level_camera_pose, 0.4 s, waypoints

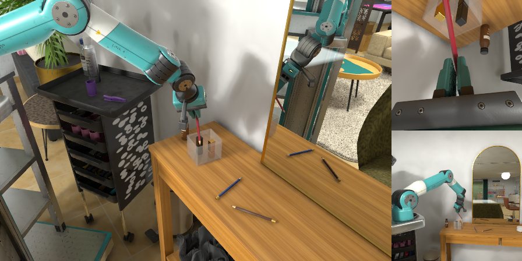R 0 488 856, 23 86 47, -97 22 7, 7. Camera 688, 0 55 84, 100 0 0
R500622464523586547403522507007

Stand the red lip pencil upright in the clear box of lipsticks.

R510611475534557575407508536000
